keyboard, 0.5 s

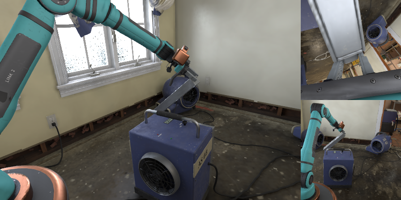R 232 252 980, 73 67 -10, 35 -24 90, 37. Camera 983, -2 35 93, 100 6 0

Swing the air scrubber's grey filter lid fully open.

> a87 r58 w61 k10 l15 x10
